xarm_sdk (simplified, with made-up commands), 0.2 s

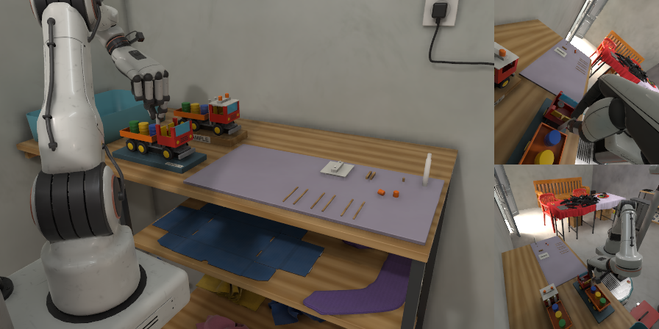R 513 279 153, 1 -6 -100, -3 -100 6, 0, tips 22 54 176, 23 79 178, 10 64 89, -15 61 80, -31 60 72. Base. Camera -258 -545 465, 76 51 -40, 55 -84 -3
arm.set_servo_cartesian([513.1, 279.2, 153.3, 176.7, -0.4, -1.5])
arm.set_gripper_position(0)
arm.move_thumb(21.8, 54.3, 176.2)
arm.move_index(22.9, 79.1, 177.8)
arm.move_middle(9.5, 64.0, 89.0)
arm.move_ring(-14.7, 60.9, 79.6)
arm.move_little(-31.2, 59.6, 71.9)
base.move(0.0, 0.0, 0.0)

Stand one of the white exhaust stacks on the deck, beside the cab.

arm.set_servo_cartesian([512.6, 279.9, 148.4, 176.8, -0.5, -1.5])
arm.set_gripper_position(1)
arm.move_thumb(24.1, 66.2, 172.4)
arm.move_index(24.9, 67.6, 174.0)
arm.move_middle(9.5, 63.9, 88.8)
arm.move_ring(-15.1, 61.4, 79.5)
arm.move_little(-30.6, 59.6, 71.8)
base.move(0.0, -0.2, 0.0)
